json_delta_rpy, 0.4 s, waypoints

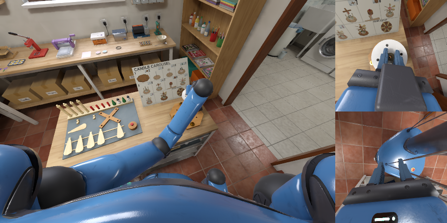R 83 -216 697, -34 1 -94, -58 79 22, 40. L 585 -129 1024, 66 0 -75, -1 -100 -1, 20. Base. Camera 103 2 1498, 58 2 -82, 3 -100 0

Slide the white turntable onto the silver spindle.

{"right": {"position": {"x": 0.0, "y": 0.1, "z": 0.0}}, "left": {"position": {"x": 0.2, "y": 0.8, "z": -11.6}, "rotation": {"roll": -0.1, "pitch": 0.0, "yaw": 0.0}, "grip": 0.00}, "base": {"forward": -0.1, "left": 0.1, "turn_left": 0.0}}
